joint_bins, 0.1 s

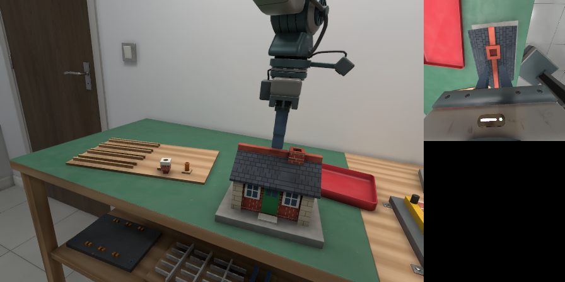R joints 16 52 33 65 -27 70 -115, 704 8 162, 0 0 -100, -76 -65 0, 22. Torso joints 531. Camera 361 -291 305, 50 80 -33, 85 -52 5

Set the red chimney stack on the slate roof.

126 122 129 137 127 124 132 112 128
